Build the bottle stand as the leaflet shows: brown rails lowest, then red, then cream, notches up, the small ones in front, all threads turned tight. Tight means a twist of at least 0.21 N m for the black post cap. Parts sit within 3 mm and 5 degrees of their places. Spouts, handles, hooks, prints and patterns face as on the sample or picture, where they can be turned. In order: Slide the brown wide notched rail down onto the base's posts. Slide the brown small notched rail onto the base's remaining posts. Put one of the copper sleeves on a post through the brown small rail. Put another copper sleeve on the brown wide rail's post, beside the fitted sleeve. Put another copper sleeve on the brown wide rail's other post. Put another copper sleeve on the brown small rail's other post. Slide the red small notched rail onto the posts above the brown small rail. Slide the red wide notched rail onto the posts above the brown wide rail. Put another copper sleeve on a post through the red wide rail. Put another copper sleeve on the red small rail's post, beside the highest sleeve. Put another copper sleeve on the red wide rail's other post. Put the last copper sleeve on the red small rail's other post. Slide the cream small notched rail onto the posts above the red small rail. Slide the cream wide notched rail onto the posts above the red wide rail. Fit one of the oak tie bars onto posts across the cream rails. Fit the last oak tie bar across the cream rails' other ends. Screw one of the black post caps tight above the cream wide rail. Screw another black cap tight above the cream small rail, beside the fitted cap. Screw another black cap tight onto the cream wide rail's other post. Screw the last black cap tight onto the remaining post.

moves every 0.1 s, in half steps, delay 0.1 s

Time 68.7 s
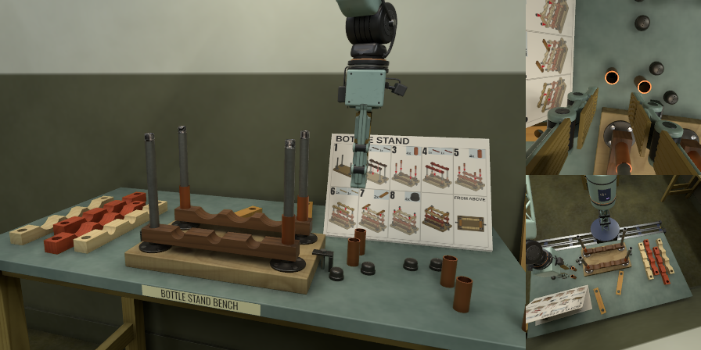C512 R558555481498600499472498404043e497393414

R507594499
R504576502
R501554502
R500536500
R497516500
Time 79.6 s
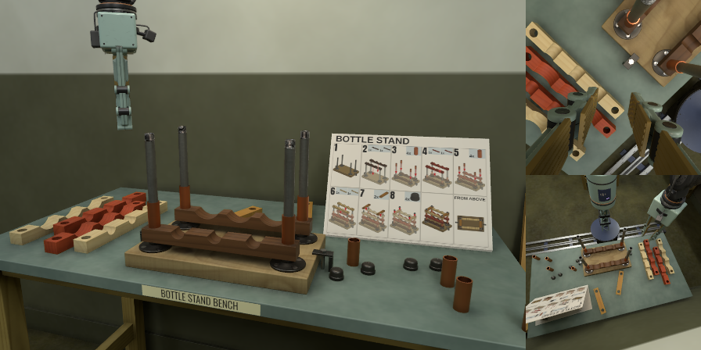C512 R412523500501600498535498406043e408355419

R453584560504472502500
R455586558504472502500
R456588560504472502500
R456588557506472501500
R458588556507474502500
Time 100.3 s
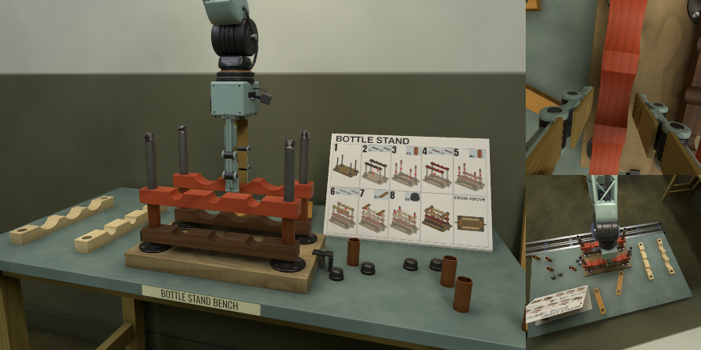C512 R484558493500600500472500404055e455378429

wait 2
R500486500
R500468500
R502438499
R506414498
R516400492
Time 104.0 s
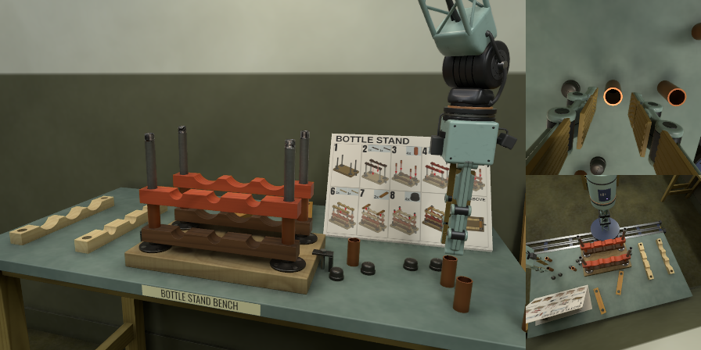C512 R597576441499600500472500404044e527411393

hold
R498500501
hold
hold
hold
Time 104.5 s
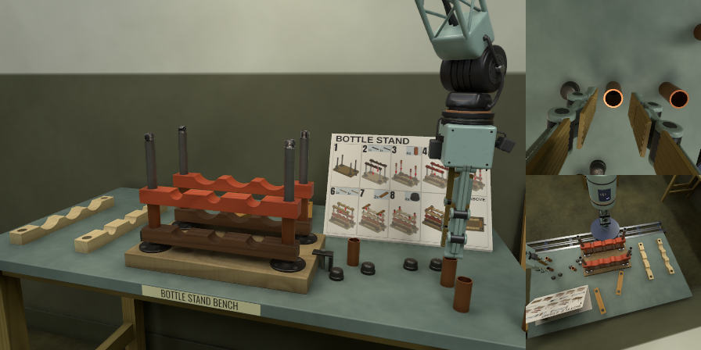C512 R597577441500600500472500404044e526411394

R500512500
R500524500
R500536500
R500538500
R500532500
R500522500500500500474
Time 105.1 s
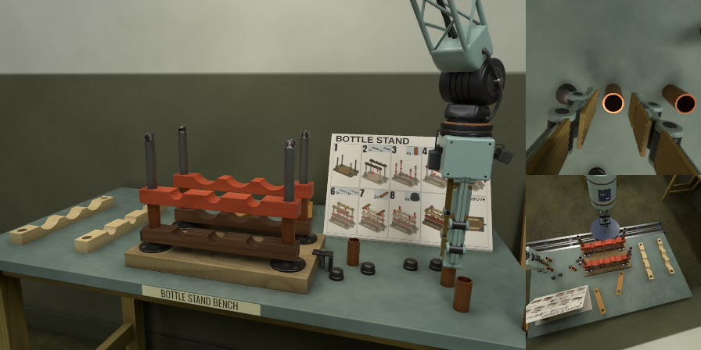C512 R597584441500600500472500404044e528415395

R500508500
R500504500
hold
hold
hold
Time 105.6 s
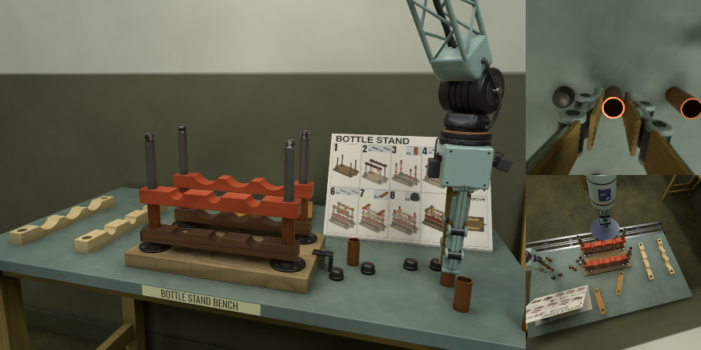C512 R597587441500600500472500404027e529418395

hold
R500486500
R500466500
R496438501
R488420507
R470410517
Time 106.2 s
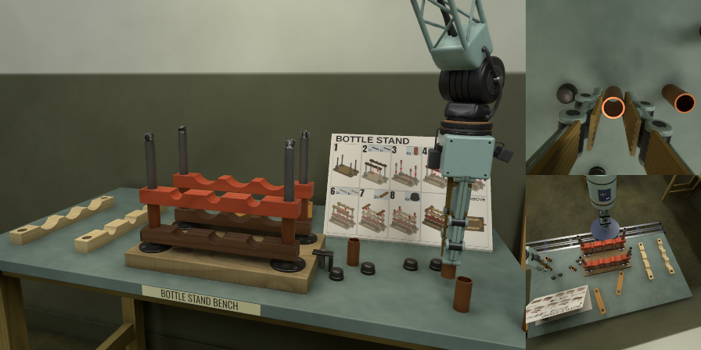C512 R597580441500600500472500404027e527412394

R451410528
R437414534
R430420537
R427424540
R425426541
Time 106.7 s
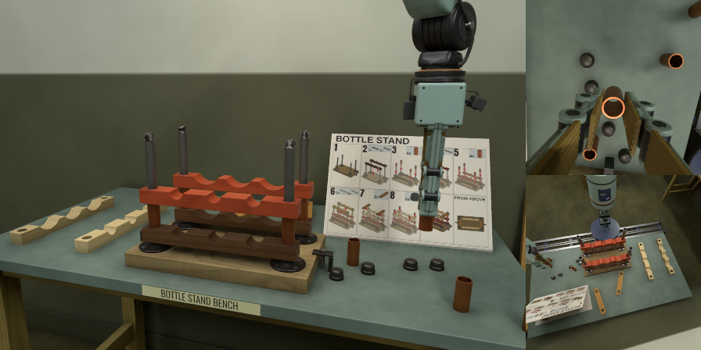C512 R583556449501600500472501404027e513392395

R425426541
R425424541
R426424543
R427422540
R429422540
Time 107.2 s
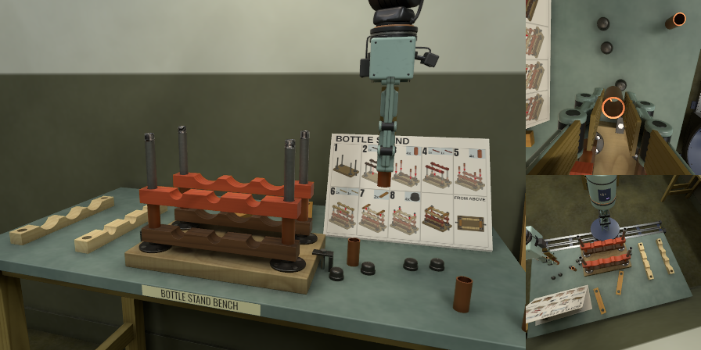C512 R563536460501600500472500404027e496375398

R431420539
R433420538
R430420537
R425428541
R422442544
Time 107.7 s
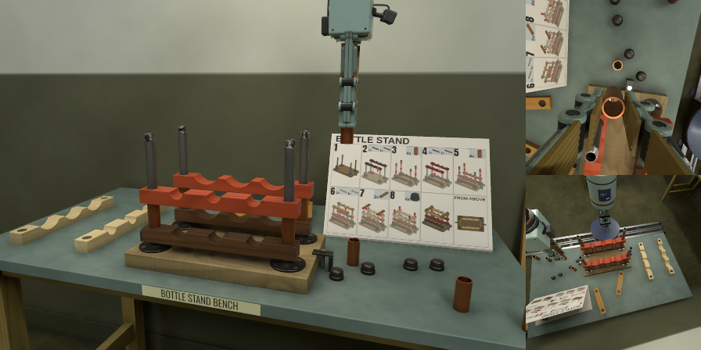C512 R544514470501600500472500404027e480361397

R425466544
R434490536
R453504528
R470506517
R488504507
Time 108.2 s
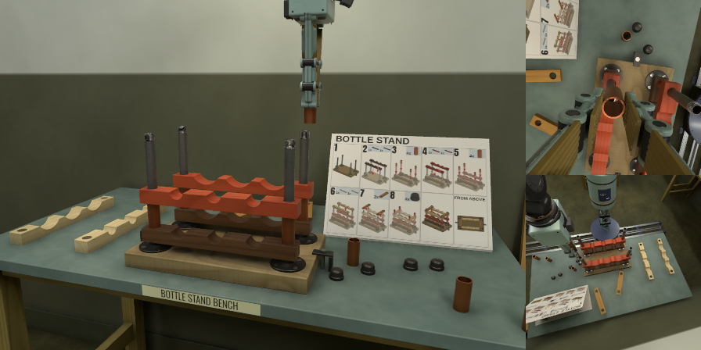C512 R526506480501600499472499404027e468357400

R497502503
hold
hold
R500514500
R500526500
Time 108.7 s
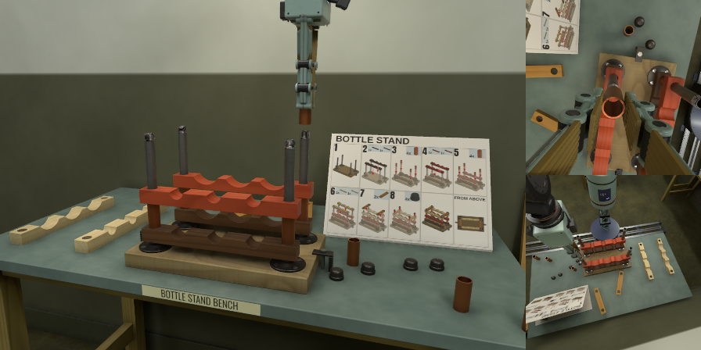C512 R524507481500600500472500404027e468357401

R501528502
R500516500
R499508498
hold
hold
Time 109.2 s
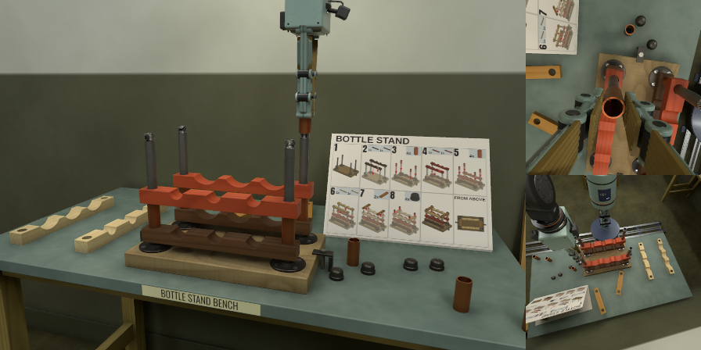C512 R524512481500600500472500404027e469359403

hold
R500512500
R500530500
R501556502
R500574500
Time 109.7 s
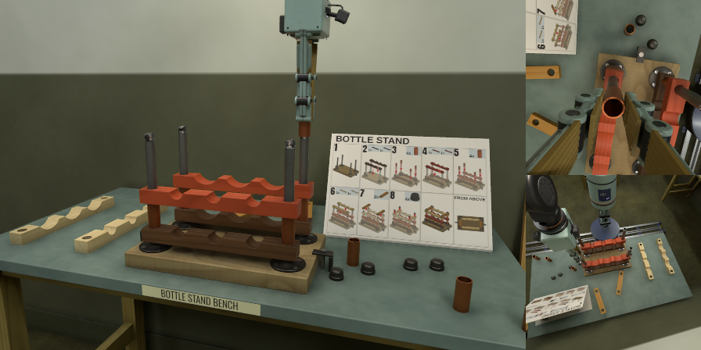C512 R524515481500600500472499404027e470360404

R500586500
R500584500
R500570500
R500554500
R499536498
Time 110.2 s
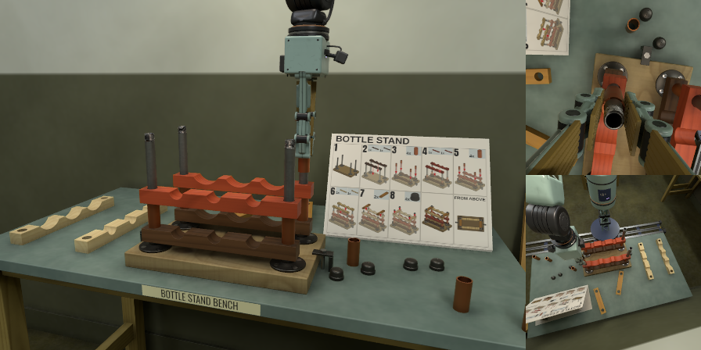C512 R524537481499600499472499404027e475371412

R500520500502500499516
R500508500
hold
hold
hold
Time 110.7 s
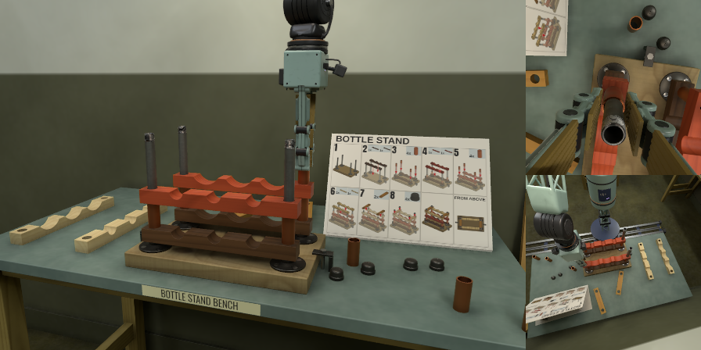C512 R524542481500600500472500404042e476374413

hold
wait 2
R500484500
R500466500
R500436500
R502416499
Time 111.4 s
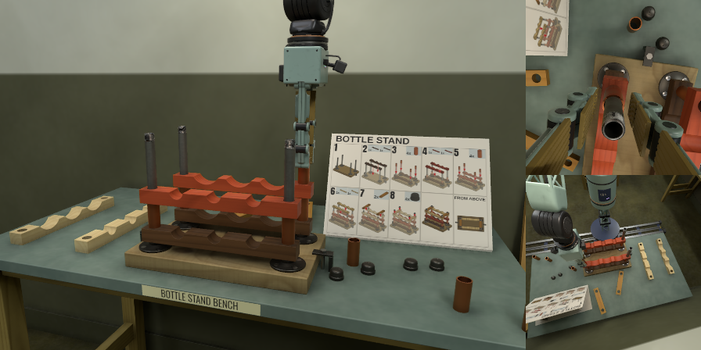C512 R524539481500600500472500404043e475372412

R505410496
R512418490498500501500
R534440472
R554460450
R570490437
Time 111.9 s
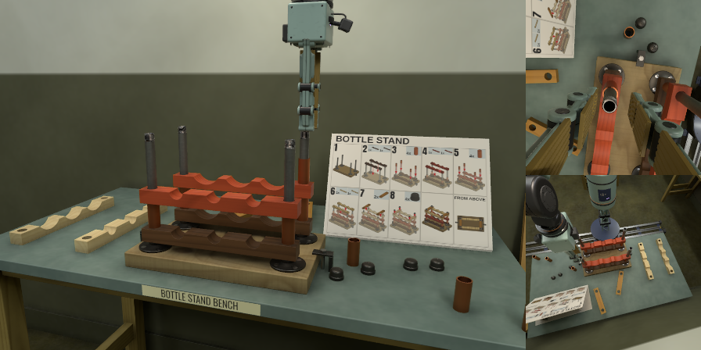C512 R527518478500600500472500404043e472361403

R571516436
R565546441
R557566447
R557574447
R563572445
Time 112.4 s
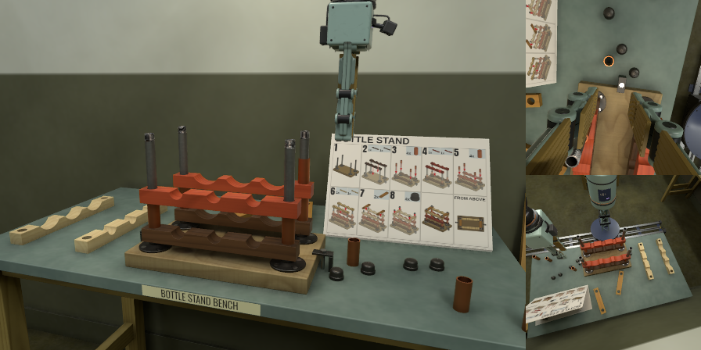C512 R546526460498600500472500404043e487366396

R566566442
R565564441
R567562439
R568558438
R570558437
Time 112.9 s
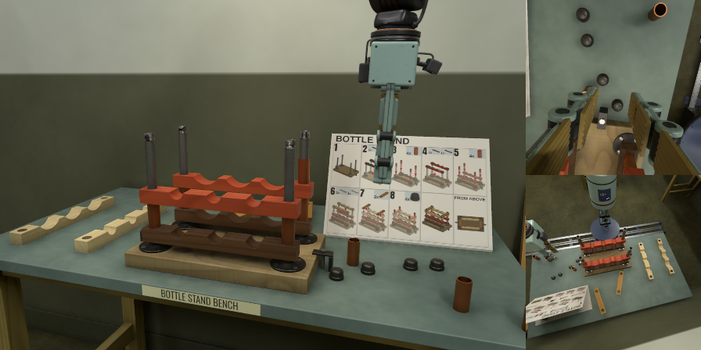C512 R563542446498600500472499404043e500374392

R569560435
R567562437
R567562439
R564566442
R559570446
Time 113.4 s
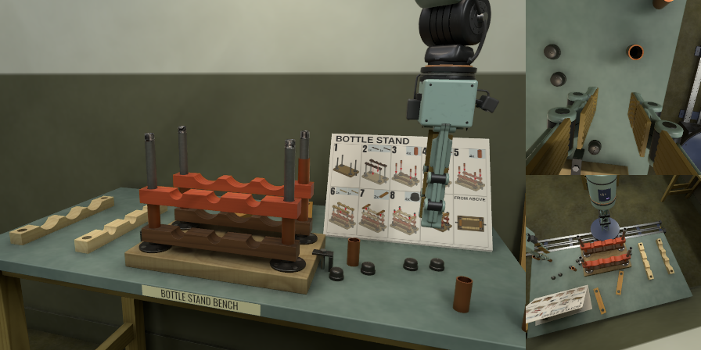C512 R581559429498600500472499404043e517387385

R548566458
R534560469
R520544483
R508528494
R500512500
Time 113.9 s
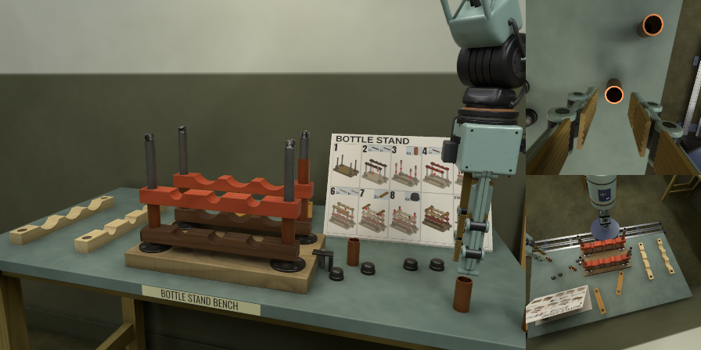C512 R593576418498600500472499404043e529401381

R500502500
R500498500500500497500
hold
hold
hold
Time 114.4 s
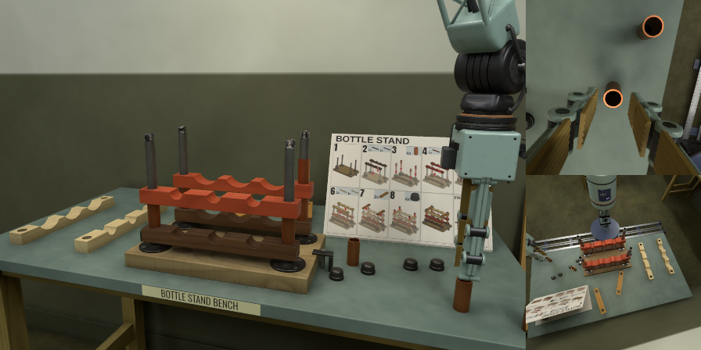C512 R593577418500600500472500404043e528401381

hold
R500512500
R500524500
R500536500
R500538500
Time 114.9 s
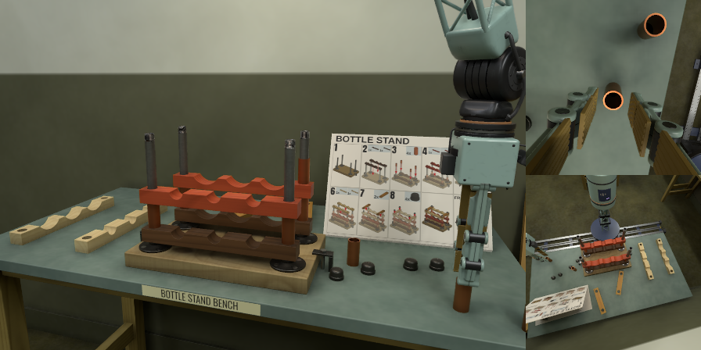C512 R593581418500600500472500404043e530404382

R500532500
R500522500500500500474
R500508500
R498504501
hold
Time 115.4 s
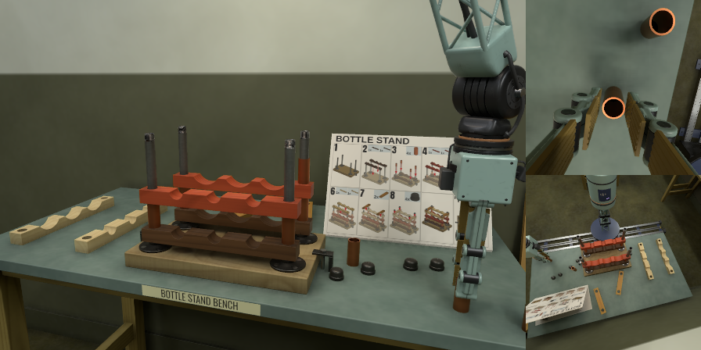C512 R593587418500600500472500404028e532408383

hold
hold
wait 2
R500488500
R500470500
R497444500
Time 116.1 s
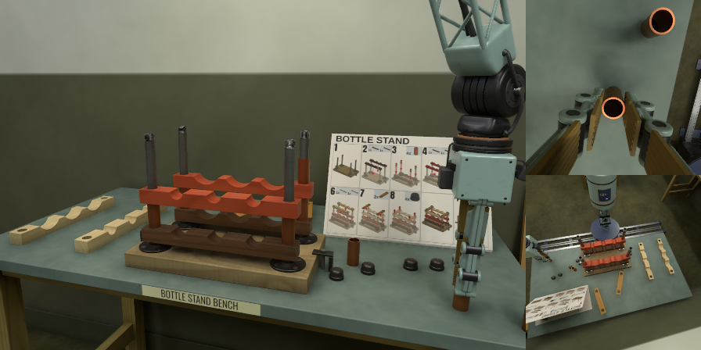C512 R593584418500600500472500404027e530406383

R493426501
R474418509
R454416517
R440420521
R433422522
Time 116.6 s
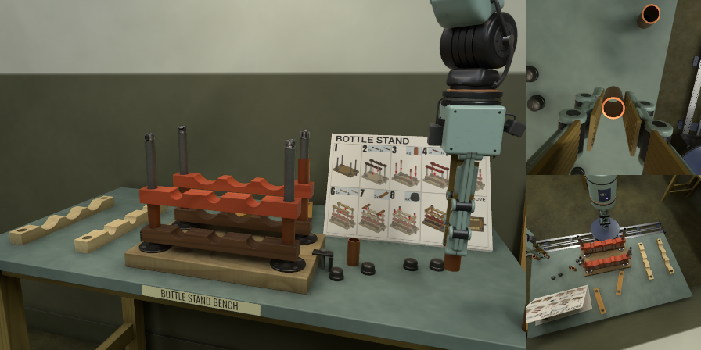C512 R586565421501600500472501404027e522391381

R430428525
R427430524
R425432526
R424430527
R425430526
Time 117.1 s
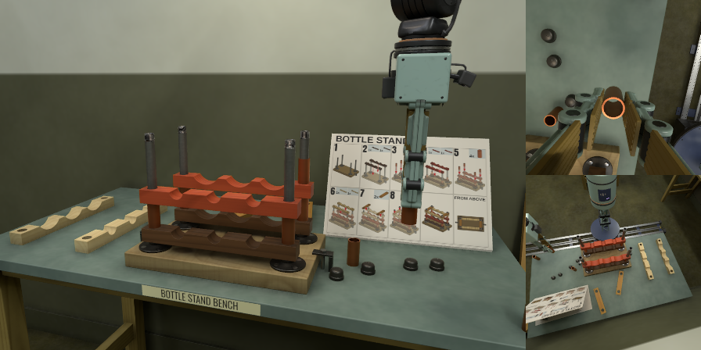C512 R566545427502600500472501404027e505372383

R427430524
R427430524
R427428524
R430426525
R431422523
